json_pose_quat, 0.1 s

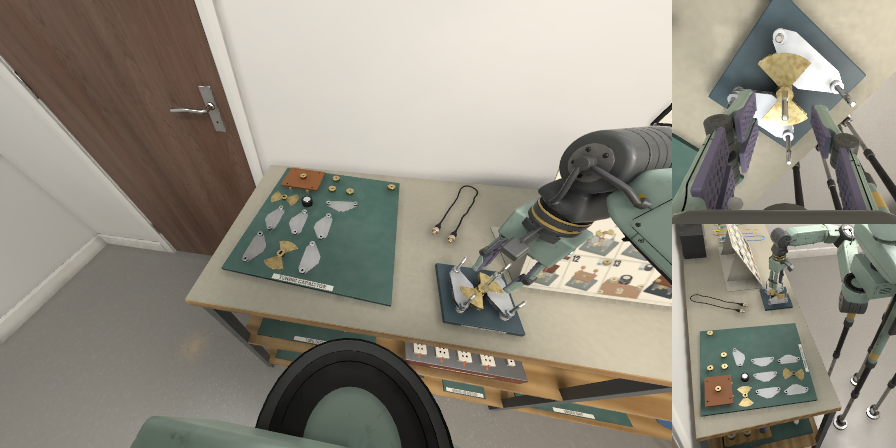R 500 -266 112, 1 0 -100, -79 -61 0, 47. Base. Camera 234 11 495, 67 10 -74, 15 -99 0
{"arm": {"position": [0.500, -0.266, 0.112], "rotation": [0.000, -0.896, 0.443, -0.003], "gripper": 0.047}, "base": [0.000, 0.000, 0.000]}

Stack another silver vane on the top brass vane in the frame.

{"arm": {"position": [0.513, -0.234, 0.143], "rotation": [-0.003, -0.880, 0.474, 0.001], "gripper": 0.087}}
